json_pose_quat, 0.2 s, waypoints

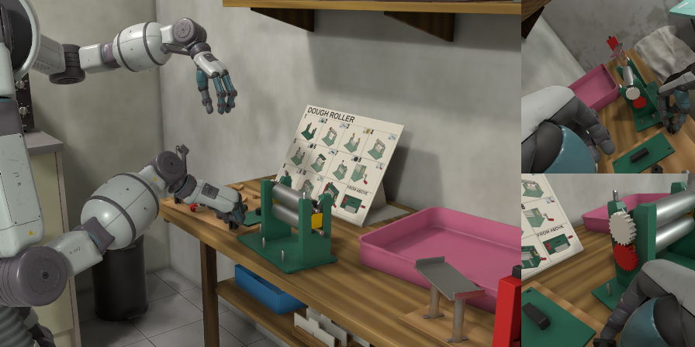R 585 -56 841, 44 43 -79, 69 -73 -1, 4, tips 21 39 153, 24 72 155, 9 54 90. L 632 204 1098, 5 -12 -99, -33 93 -13, 43, tips 21 -26 153, 30 -90 154, 6 -90 154. Camera 60 -1564 1433, 36 89 -28, 93 -38 -1
{"right": {"position": [0.585, -0.056, 0.841], "rotation": [0.126, -0.879, -0.348, -0.301], "gripper": 0.004, "thumb": [0.021, 0.039, 0.153], "index": [0.024, 0.072, 0.155], "middle": [0.009, 0.054, 0.090]}, "left": {"position": [0.632, 0.204, 1.098], "rotation": [0.015, -0.170, 0.983, -0.066], "gripper": 0.043, "thumb": [0.021, -0.026, 0.153], "index": [0.030, -0.090, 0.154], "middle": [0.006, -0.090, 0.154]}}

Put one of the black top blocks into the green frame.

{"right": {"position": [0.582, -0.068, 0.868], "rotation": [0.120, -0.886, -0.330, -0.303], "gripper": 0.000, "thumb": [0.022, 0.050, 0.150], "index": [0.026, 0.062, 0.152], "middle": [0.009, 0.054, 0.086]}, "left": {"thumb": [0.022, -0.026, 0.153], "index": [0.030, -0.089, 0.154], "middle": [0.006, -0.089, 0.154]}}
